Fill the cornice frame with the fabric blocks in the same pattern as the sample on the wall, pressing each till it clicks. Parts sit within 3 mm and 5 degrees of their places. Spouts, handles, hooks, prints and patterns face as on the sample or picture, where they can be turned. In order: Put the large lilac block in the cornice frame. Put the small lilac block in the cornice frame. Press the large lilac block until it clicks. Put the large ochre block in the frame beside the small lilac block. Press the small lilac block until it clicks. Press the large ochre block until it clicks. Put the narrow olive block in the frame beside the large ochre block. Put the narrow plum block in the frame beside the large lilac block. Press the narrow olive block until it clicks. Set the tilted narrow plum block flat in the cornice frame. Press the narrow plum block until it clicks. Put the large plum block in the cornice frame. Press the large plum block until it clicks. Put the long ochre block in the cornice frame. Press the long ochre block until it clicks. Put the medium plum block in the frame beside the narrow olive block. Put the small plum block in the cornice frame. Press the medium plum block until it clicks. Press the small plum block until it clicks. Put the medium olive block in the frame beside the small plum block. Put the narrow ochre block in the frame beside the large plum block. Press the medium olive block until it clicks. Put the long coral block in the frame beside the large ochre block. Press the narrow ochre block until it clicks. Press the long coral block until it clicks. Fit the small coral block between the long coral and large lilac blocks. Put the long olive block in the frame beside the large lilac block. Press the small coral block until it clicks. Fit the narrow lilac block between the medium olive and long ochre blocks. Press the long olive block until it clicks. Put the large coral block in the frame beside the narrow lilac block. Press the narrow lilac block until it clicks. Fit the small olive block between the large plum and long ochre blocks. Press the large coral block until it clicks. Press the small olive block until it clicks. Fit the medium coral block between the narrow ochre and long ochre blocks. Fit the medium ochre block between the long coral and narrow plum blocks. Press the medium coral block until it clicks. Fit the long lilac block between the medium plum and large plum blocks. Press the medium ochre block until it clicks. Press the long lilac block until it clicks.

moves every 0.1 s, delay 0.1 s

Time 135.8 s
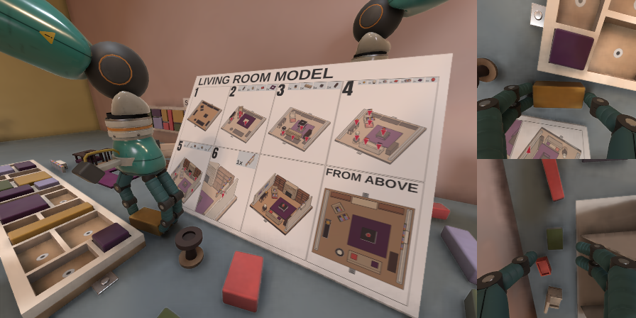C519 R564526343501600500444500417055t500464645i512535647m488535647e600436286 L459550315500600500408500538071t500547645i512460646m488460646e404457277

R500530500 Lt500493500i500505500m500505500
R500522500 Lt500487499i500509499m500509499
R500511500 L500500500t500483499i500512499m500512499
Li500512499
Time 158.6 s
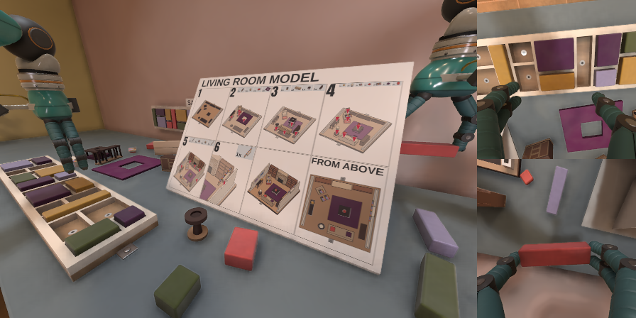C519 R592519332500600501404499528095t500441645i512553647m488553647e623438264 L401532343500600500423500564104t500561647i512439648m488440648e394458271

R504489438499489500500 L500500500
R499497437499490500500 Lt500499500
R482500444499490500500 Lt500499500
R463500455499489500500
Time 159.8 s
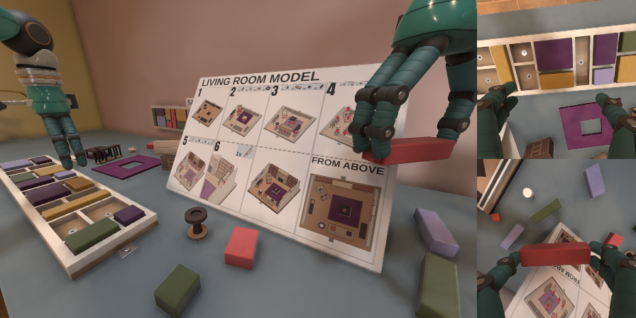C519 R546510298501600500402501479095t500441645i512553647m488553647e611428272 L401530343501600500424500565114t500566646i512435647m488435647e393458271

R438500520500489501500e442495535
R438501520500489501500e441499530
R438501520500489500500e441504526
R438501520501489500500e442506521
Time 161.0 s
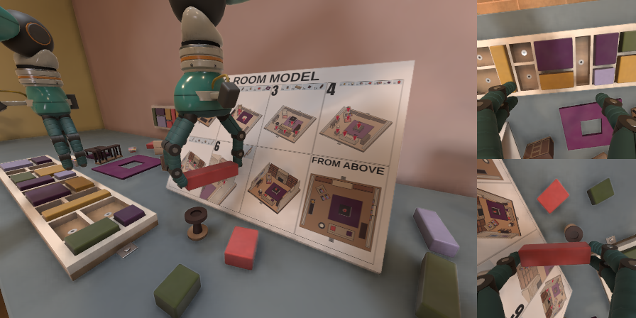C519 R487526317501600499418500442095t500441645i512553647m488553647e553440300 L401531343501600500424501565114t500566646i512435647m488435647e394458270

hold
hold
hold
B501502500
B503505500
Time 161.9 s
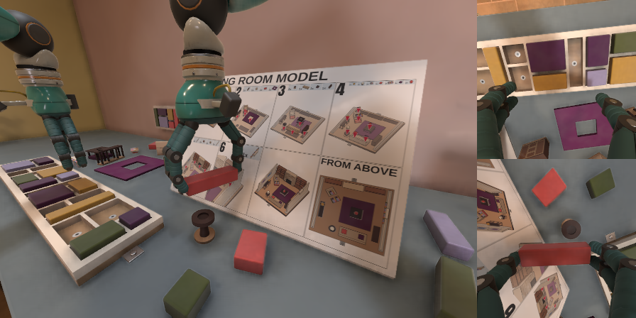C519 R487529317500600500419500441095t500441645i512553647m488553647e554441299 L401531343500600500424500565114t500566646i512435647m488435647e394458270

B514522500
B516524500
B518527500
B519530500
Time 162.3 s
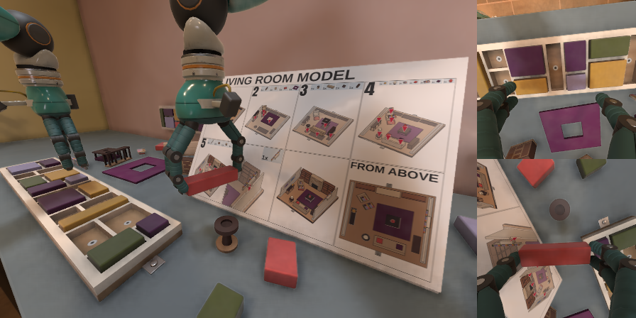C519 R487529317500600500419500441095t500441645i512553647m488553647e555441299 L401531343501600500424500565114t500566646i512435647m488435647e395458270

B520532499
B522534499
B523535500
B524537500
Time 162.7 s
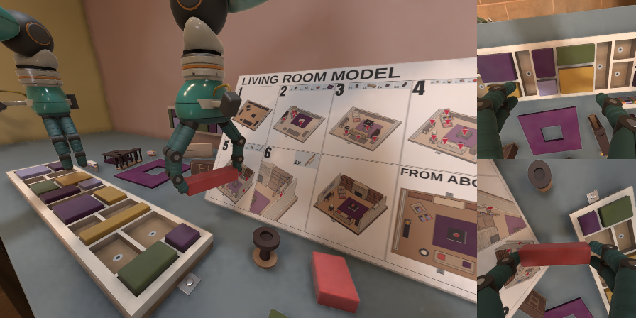C519 R487529317500600500419500441095t500441645i512553647m488553647e553441300 L401531343501600500424500565114t500566646i512435647m488435647e393458271

B524538500
B525538500
B525539500
B525539500
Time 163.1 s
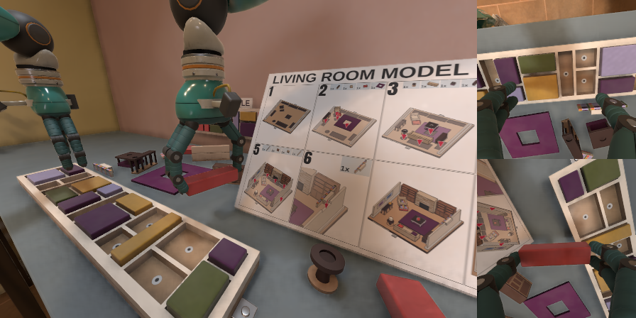C519 R487529317500600500419500441095t500441645i512553647m488553647e556441299 L401531343501600500424501565114t500566646i512435647m488435647e396458270

B525539500
B525538500
B524538499
B523536499
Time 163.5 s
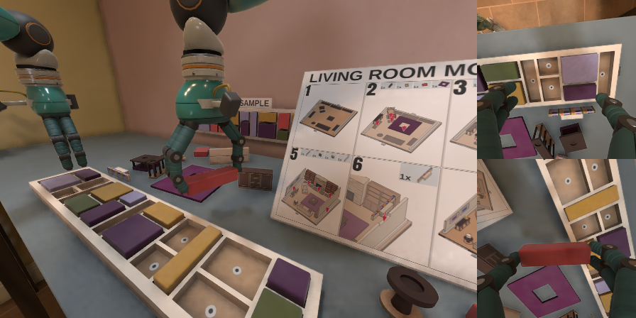C519 R487529317500600500419500441095t500441645i512553647m488553647e556441299 L401531343501600500424501565114t500566646i512435647m488435647e396458269

B522535500
B521533500
B520531500
B519529500
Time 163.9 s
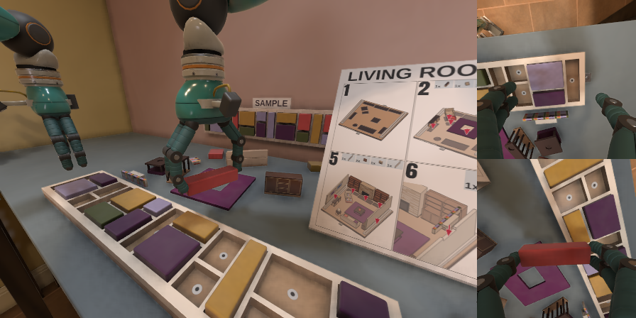C519 R487529317500600500419500441095t500441645i512553647m488553647e555441299 L401531343501600500424501565114t500566646i512435647m488435647e395458270

B517526500
B515523500
B513520500
R501500500 B511517500
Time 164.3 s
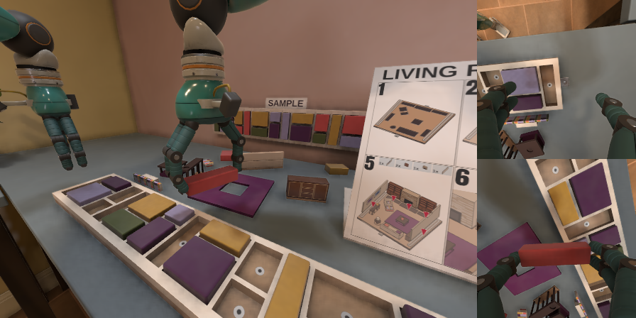C519 R488529317500600500419500441095t500441645i512553647m488553647e555441299 L401531343501600500424501565114t500566646i512435647m488435647e395458270

B509514500
B507511500
B505507500
B502504500
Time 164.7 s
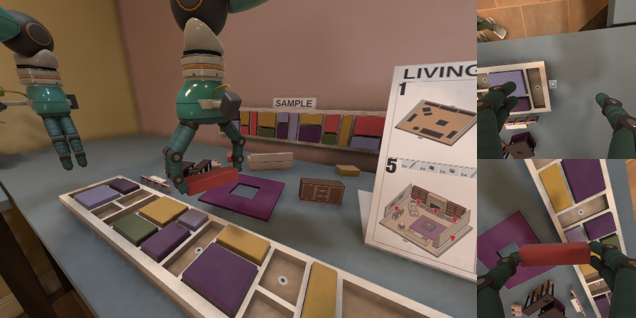C520 R488529317500600500419500441095t500441645i512553647m488553647e554441300 L401531343501600500424501565114t500566646i512435647m488435647e394458270

hold
hold
hold
hold
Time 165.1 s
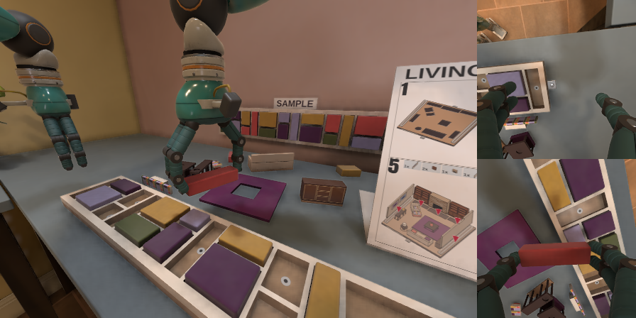C519 R488529317500600500419500441095t500441645i512553647m488553647e553441300 L401531343501600500424501565114t500566646i512435647m488435647e393458271

R497500500
R486500500500496500500
R472501501500492500500
R459501502500489500500
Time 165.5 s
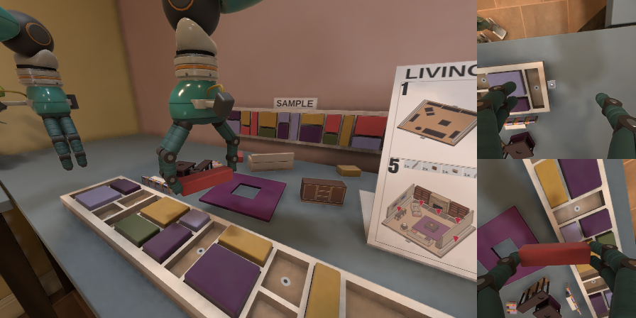C519 R483529317500600500422500438095t500441645i512553647m488553647e551442300 L401531343501600500424501565114t500566646i512435647m488435647e393458271

R452502502501488500500e455514494
R449503501501487500500e451516490
R451503501501487500500e452519488
R458508501500488500500e458522487
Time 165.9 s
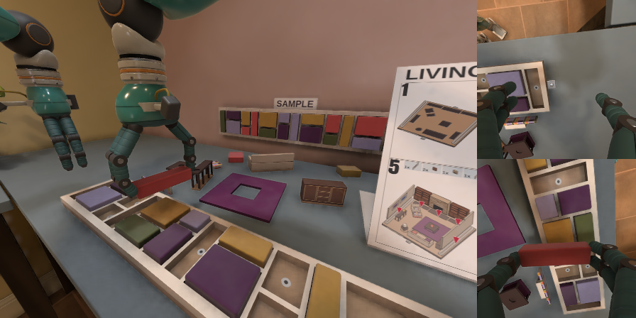C519 R463530318500600500434500424095t500441645i512553647m488553647e533449298 L401531343501600500424501565114t500566646i512435647m488435647e394458270

R467511502500490500500
R478514501501492500500
R488516500501494500500
R496510501
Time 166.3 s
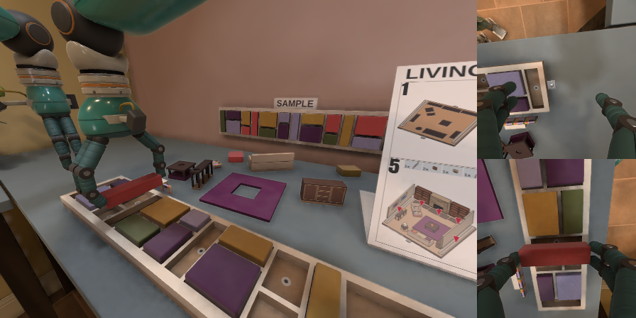C519 R450535319501600500446500416095t500441645i512553647m488553647e518458292 L401531343501600500424501565114t500566646i512435647m488435647e394458270

R499504501
hold
hold
R502503499
R502507499499501500500
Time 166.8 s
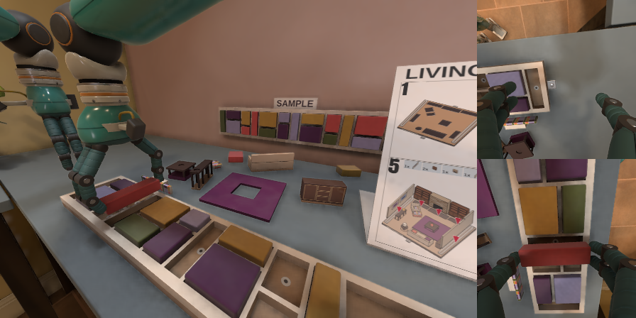C519 R450537319500600500447500415095t500441645i512553647m488553647e516460292 L401531343501600500424501565114t500566646i512435647m488435647e393458271

R502511499
R500514499
R500514500
R500512500
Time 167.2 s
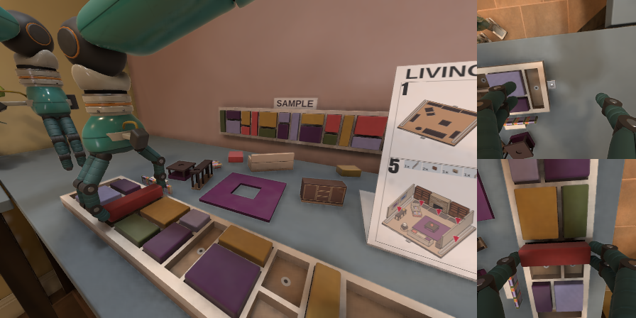C519 R451541319500600499446499416095t500441645i512553647m488553647e517463292 L401531343501600500424501565114t500566646i512435647m488435647e393458271

R500507500
hold
hold
R500501500t500514501i500490500m500490500
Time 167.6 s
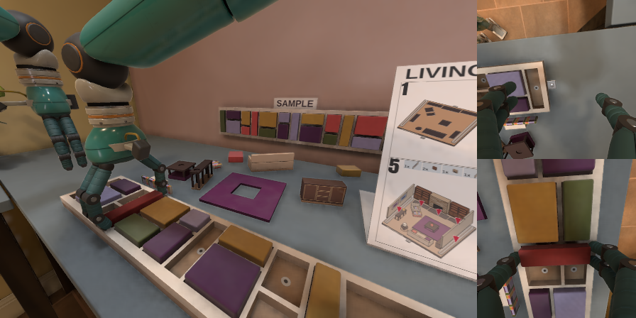C519 R450545319500600499446499416095t500441645i512554646m488554647e516465292 L401531343501600500424501565114t500566646i512435647m488435647e393458271

Rt500505500i500496500m500497500
Rt500499500i500501500m500501500
R500498500t500498500i500502500m500502500
R500491500t500497500i500503500m500503500
R500485501501500500500t500496500i500504500m500504500
R501489501i500506500m500505500e502488500
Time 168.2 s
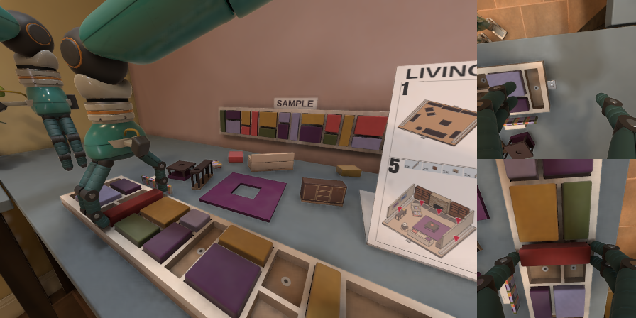C519 R450543319500600499446499416101t500438645i512556646m488556646e517464292 L401531343501600500424501565114t500566646i512435647m488435647e394458270

Rt500499500
Rt500501500i500503500m500503500
R500500501t500502500
hold
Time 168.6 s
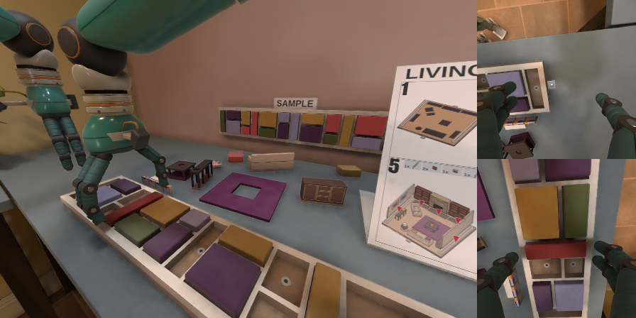C519 R451541319500600500446500416107t500436645i512561647m488561647e517461292 L401531343501600500424501565114t500566646i512435647m488435647e393458271

hold
R500501499t500505500i500496500m500496500
Rt500513500i500488500m500488500
R500502500i500488500m500488500
Rt500509500i500488500m500488500
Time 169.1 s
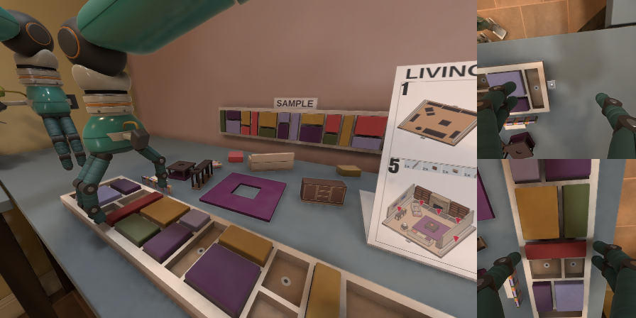C519 R451541319500600500446500416098t500442645i512557647m488557647e517462292 L401531343501600500424501565114t500566646i512435647m488435647e393458271

R500502500t500505500i500495500m500495500
R500502500i500495500m500495500
R500506500t500500501i500499500m500499500
R500510500i500494500m500494500
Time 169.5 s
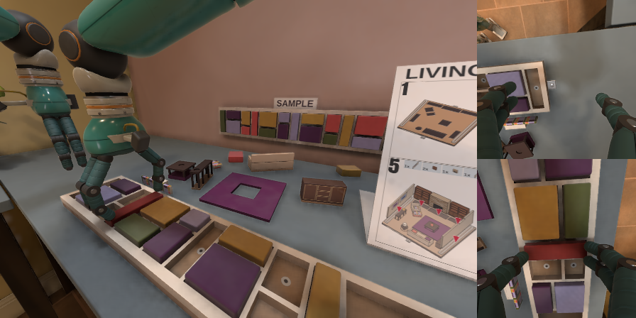C519 R451542319500600500446500416078t500451645i512547646m488547647e517462292 L401531343501600500424501565114t500566646i512435647m488435647e393458271

R500511500t500502501i500493500m500493500
R500512501t500502500
R501513501
hold
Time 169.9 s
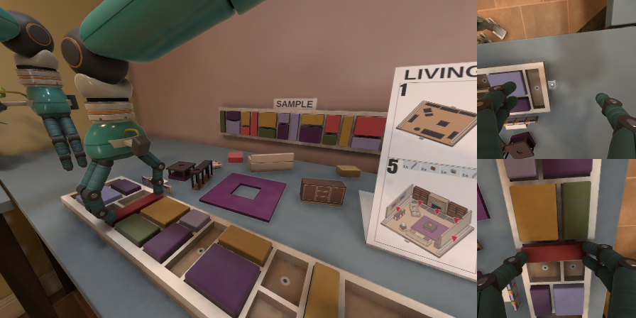C519 R450543319499600499446499416078t500450646i512545646m488545646e516464292 L401531343501600500424500565114t500566646i512435647m488435647e393458271

R501512502501500499500
hold
R501508502
R502491499501503499500i500497501m500496501
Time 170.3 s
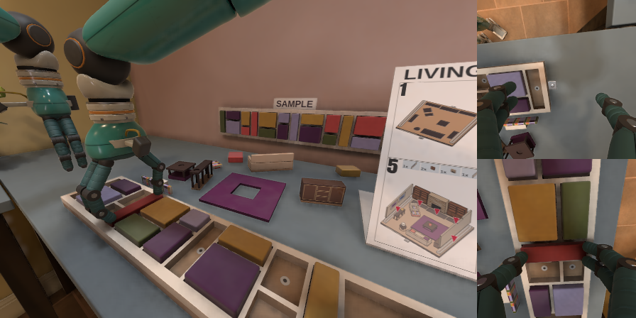C519 R450543319499600499446498416078t500450645i512545646m488545646e517464293 L401531343501600500424501565114t500566646i512435647m488435647e393458271

R505473494500508500500t500502500i500500501m500500501
R512465484500517501500i500505500m500505500e520462507
R521472471500526500500t500499500e525458506
R528484461500532499500i500504500e527460504
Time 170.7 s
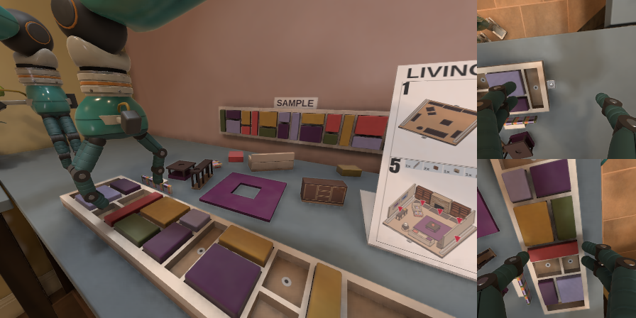C519 R454533313498600499432498427076t500452646i512545647m488545647e522455294 L401530343501600500424500565114t500566646i512435647m488435647e393458270

R532492456500536500500e526462501
R534496454500537500500e524463497
R535497454499537500500e518465493
R533500456498535499500e513469491
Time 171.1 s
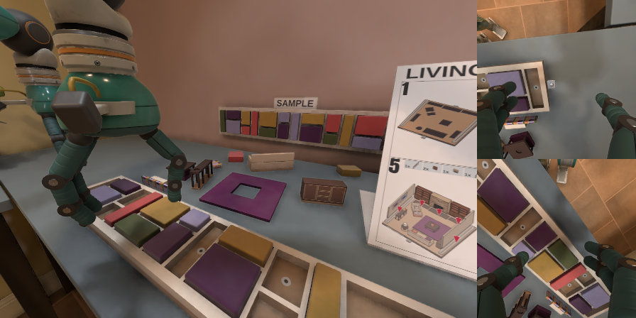C519 R468529295499600501404499471079t500451646i512548647m488547646e533438295 L401530343501600500424501565114t500566646i512435647m488435647e393458270

R529500460499532499500e507472489
R523500468499526500500e503477489
R518500476499519500500e502484491
R510499488500510499500e500492495
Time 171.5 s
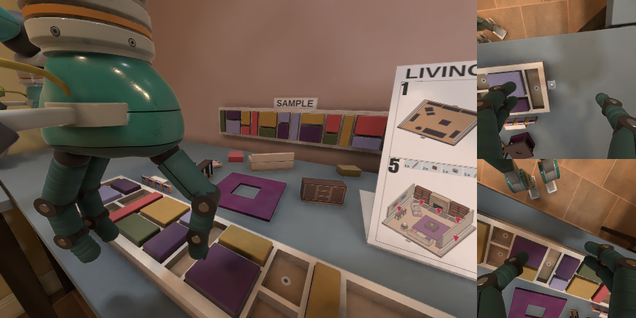C519 R479529279499600500401499513079t500451646i512548647m488547646e537425290 L401531343501600500424501565114t500566646i512435647m488435647e394458271

hold
R500501500499501500500
hold
hold
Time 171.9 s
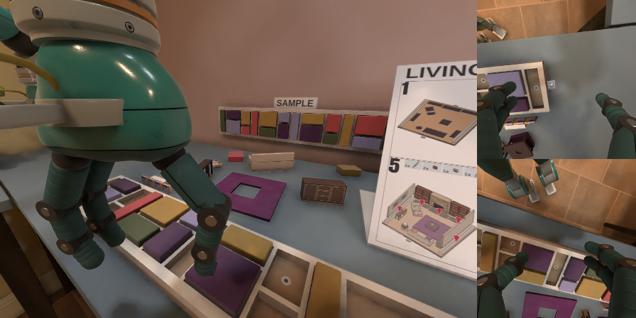C519 R481529277500600500402500519079t500451646i512548647m488548646e537423289 L401530343501600500424501565114t500566646i512435647m488435647e393458270

hold
B500498498
B500494494
B500490489
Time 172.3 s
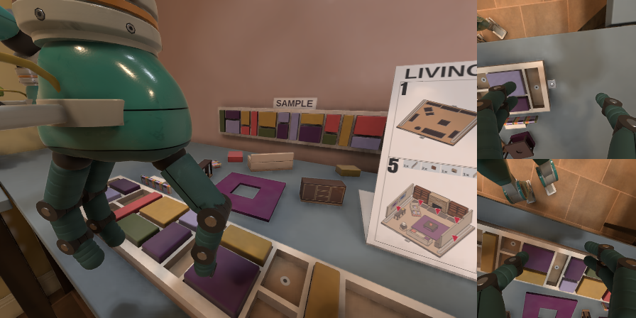C519 R481529277500600500402500519079t500451646i512548647m488548646e537423289 L401530343501600500424501565114t500566646i512435647m488435647e394458271

B499486485
B499482481
B499478477
B499475473
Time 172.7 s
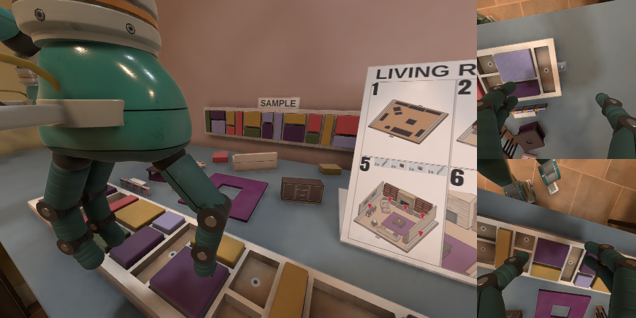C519 R481529277500600500402500519079t500451646i512548647m488548646e535423289 L401531343501600500424501565114t500566646i512435647m488435647e392458270

B499472469
B499470467
B499467464
B498465462
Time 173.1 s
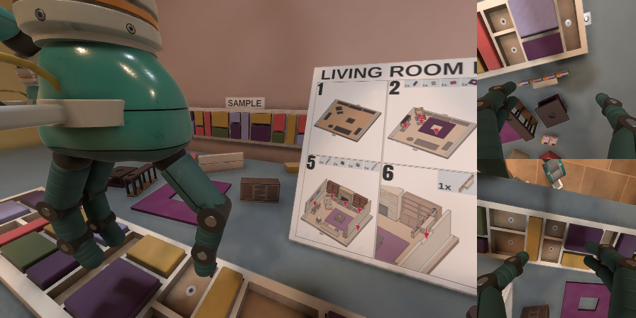C519 R481529277500600500402500519079t500451646i512548647m488548646e534423289 L401531343501600500424501565114t500566646i512435647m488435647e391458269

B498464461
B498463460
B498462459
B498462458
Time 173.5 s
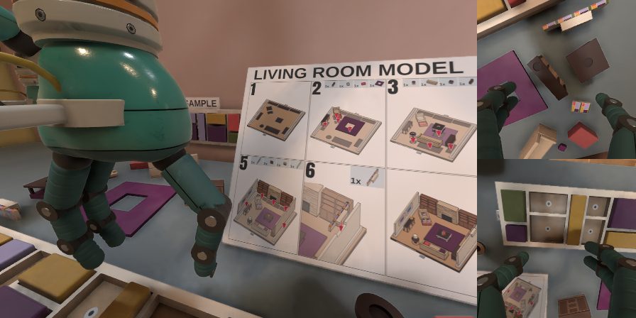C519 R481529277500600500402500519079t500451646i512548647m488548646e534423289 L401531343501600500424501565114t500566646i512435647m488435647e390458269

B498462459
B498462459
B498464461
B499466462
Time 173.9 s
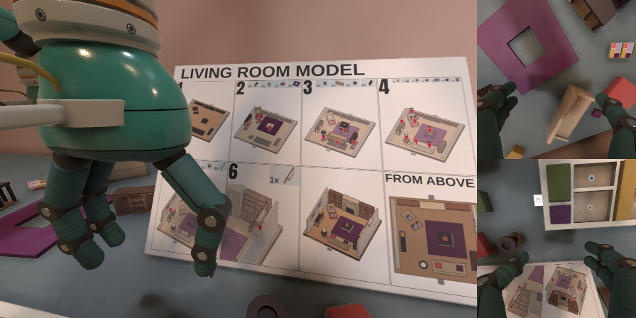C519 R481529277499600500402500519079t500451646i512548647m488548646e534423289 L401531343501600500424501565114t500566646i512435647m488435647e390458269

B499467465
B499470467
B499473470
B499476473
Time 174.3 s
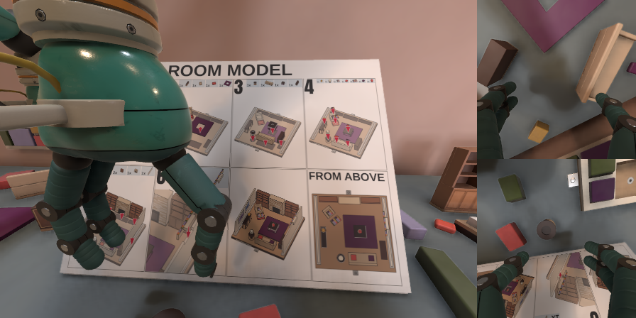C520 R481529277499600500402499519079t500451646i512548647m488548646e534423289 L401530343500600500424501565114t500566646i512435647m488435647e391458269

B499479477
B499482482
B500486486
B500491490
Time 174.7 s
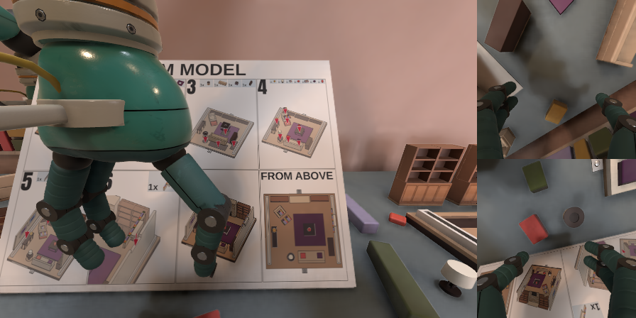C519 R481529277499600500402499519079t500451646i512548647m488548646e536423289 L401530343500600500424500565114t500566646i512435647m488435647e392458270

B500495494
hold
hold
R513493499500508500500t500503500i500498500m500497500 L493492489
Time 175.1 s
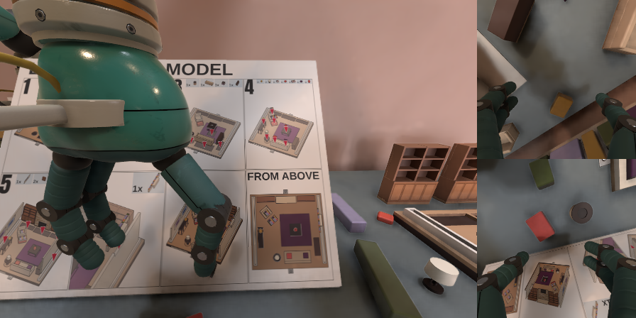C519 R481529277500600500402500519079t500451646i512548647m488548646e537423289 L401530343500600500424501565114t500566646i512435647m488435647e393458271

R529486499499516500500t500506500i500489500m500489500 L486483476500501500500
R542479500498524500500t500508500m500495500e540477493 L482475463500504500500
R549476501498528499500t500508500i500495500m500495500e548473488 L484473453500507500500
R554473504498531498500t500504500i500497500m500496500 L487472447500509500500
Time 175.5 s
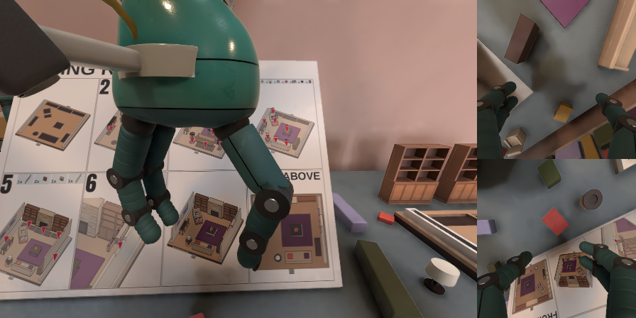C519 R494523277499600498411500545066t500457646i512539647m488541646e547417287 L395523332500600500426500568114t500566646i512435647m488435647e385452262

R555473506498532498500t500499500i500499500m500499500e566487486 L493474444500510500500
R556473510498533498500t500504500i500495500m500496500e573496485 L504475443499510500500
R557475513498533498500t500502500i500499500m500498500e576509484 L515478443499509500500
R556476517499532498500t500506499i500496499m500495499e575518481 L528480448499509500500
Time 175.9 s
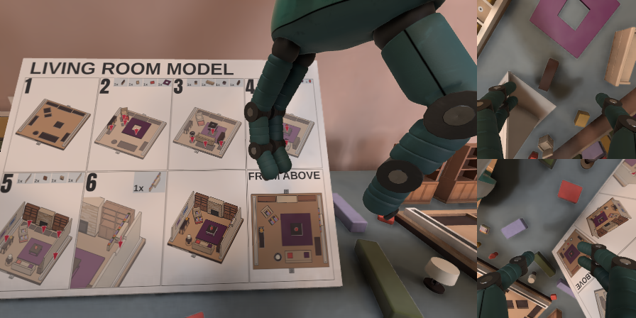C519 R518511280500600496442503581059t500461646i512537647m488538646e576411281 L394512307500600501437499577114t500566646i512435647m488435647e372444239

R555479521498532497500t500501500i500501500m500499500e568523478 L538485452499510500500
R555480526498533496500e558525476 L547487460499510499500
R554483529499533496500t500498500 L553491466499510499500
R553486534499532496500t500499500e537523479 L558493473499510500500
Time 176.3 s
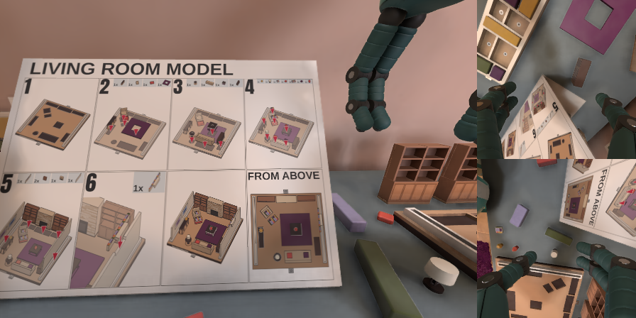C519 R542502289500600493486507599056t500463646i512536647m488536646e606420271 L411505288500600501448499586114t500566646i512435647m488435647e368441227

R552489537499532496500e527521484 L561496479499510500500
R551493540499533495500 L562497484499509499500
R549495542499533495500 L563497487499509499500e525486543
R547498544499532495500 L564498490499510499500e533484548
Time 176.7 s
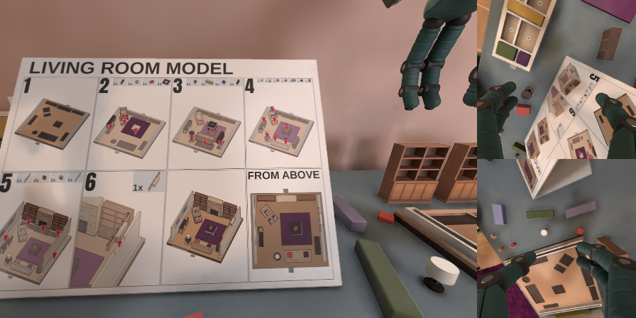C519 R564497304501599490535509593057t500462645i512537647m488537646e619428263 L437503279500600501461499592114t500566646i512435647m488435647e373437237

R546501545499532495500 L564499493499510499500e538486549
R545507546499532495500 L564500495499509499500e545489549
R543509547500532494500e491509519 L564499497500509499500e551490546
R542512546501531494500 L564499499500510499500e556491541
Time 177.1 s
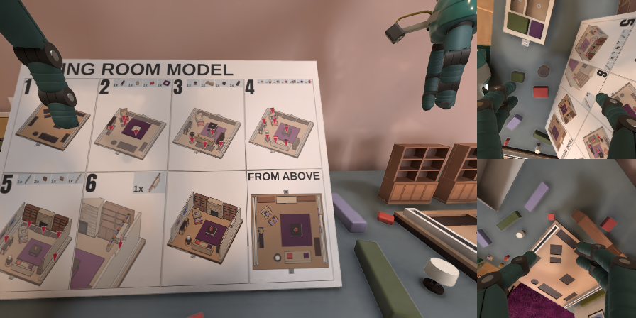C519 R583499323501599487575508566057t500462645i512537647m488537646e618430265 L465503276500600500474500597114t500566646i512435647m488435647e390431258

R541517543500531494500 L563501500500510500500
R537518537500528495500 L564500502500509500500
R532521531501523495500 L564500504500509499500
R532531527501514497500 L564501504500510499500
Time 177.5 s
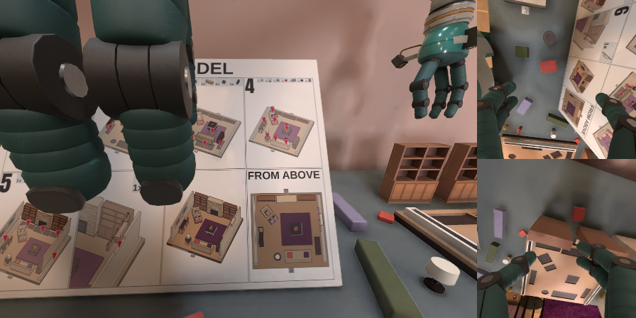C519 R600505340502599484596502528057t500462645i512537647m488537646e612435275 L492502276499600500488500599114t500566646i512435647m488435647e416428274

R533539523501505498500 L563502505500510499500
R529544515e491524517 L564503507501509499500
R521544507 L563505509501509499500
R512539501 L562508510501510499500
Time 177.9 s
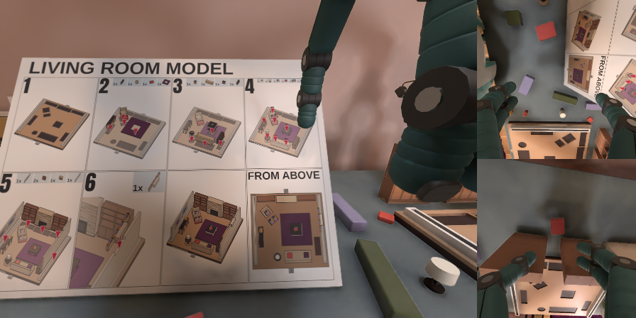C520 R613523348503599484598500519057t500462645i512537647m488537646e607445284 L520503279500600500502500600114t500566646i512435647m488435647e444431280

R507534498500500500500 L559514511500510500500
R503527497 L551526512500509500500
R502521497 L540540513501509499500
R500511498 L523548511501509499500
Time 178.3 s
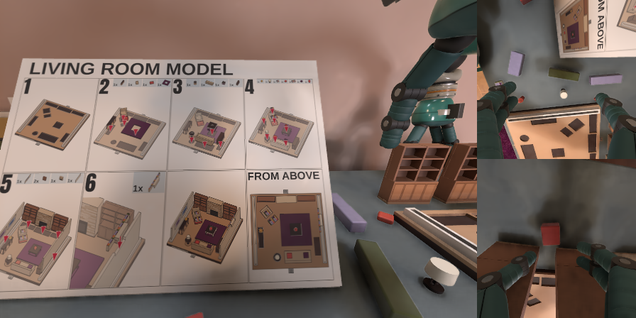C519 R616536347503599484598500519057t500462645i512537647m488537646e607453287 L544512283499600499517501599114t500566646i512435647m488435647e469440279

L508548507501508499500
R500500500 L500543504501506499500
L498536502
L499529501500502500500
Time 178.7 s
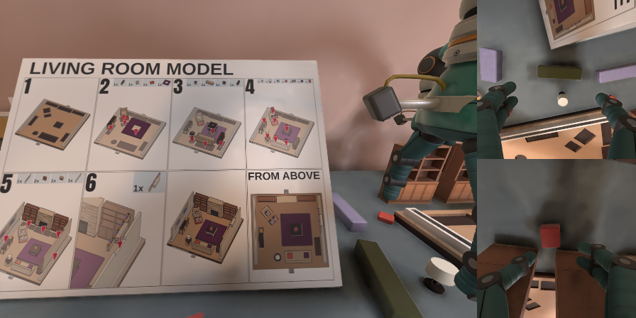C519 R616538347503599484598500519057t500462645i512537647m488537646e608454287 L548531286500600500527500596114t500566646i512435647m488435647e476452279

L500522501500501500500
L500512501
L499504500
hold
